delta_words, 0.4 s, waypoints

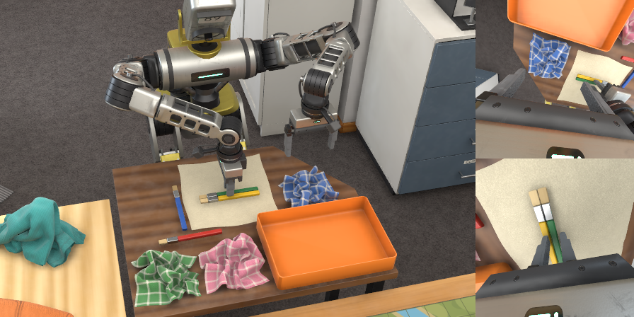R 5 1338 1350, 0 100 0, -23 0 97, 21. L 214 1169 1335, 0 100 0, -96 0 -28, 110. Base. Camera 2164, 1 67 74, 100 -2 0

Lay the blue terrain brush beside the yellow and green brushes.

R left 1 up 20 B500500500
